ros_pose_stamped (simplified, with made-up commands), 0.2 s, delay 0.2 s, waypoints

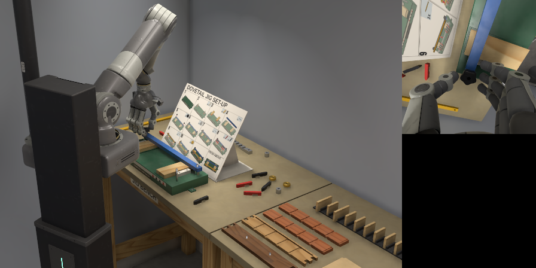R 581 214 100, 0 0 -100, -99 15 0, 46, tips 0 -36 176, 30 33 178, 0 34 179, -30 33 178. Base. Camera -1190 -1150 1053, 78 48 -40, 52 -85 0
pose: {position: {x: 0.5808, y: 0.2137, z: 0.1000}, orientation: {x: 0.653, y: -0.757, z: 0.000, w: 0.000}}
gripper: {position: 0.0463}
thumb: {thumb_x: 0.0000, thumb_y: -0.0357, thumb_z: 0.1756}
index: {index_x: 0.0303, index_y: 0.0331, index_z: 0.1779}
middle: {middle_x: 0.0000, middle_y: 0.0339, middle_z: 0.1787}
ring: {ring_x: -0.0303, ring_y: 0.0332, ring_z: 0.1781}
base: {forward: 0.0000, left: 0.0000, turn_left: 0.000}

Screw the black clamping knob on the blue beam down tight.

pose: {position: {x: 0.5806, y: 0.2139, z: 0.1005}, orientation: {x: 0.651, y: -0.759, z: 0.000, w: 0.000}}
gripper: {position: 0.0314}
thumb: {thumb_x: 0.0000, thumb_y: -0.0257, thumb_z: 0.1756}
index: {index_x: 0.0303, index_y: 0.0281, index_z: 0.1779}
middle: {middle_x: 0.0000, middle_y: 0.0279, middle_z: 0.1777}
ring: {ring_x: -0.0303, ring_y: 0.0282, ring_z: 0.1781}
base: {forward: -0.0001, left: 0.0000, turn_left: 0.000}
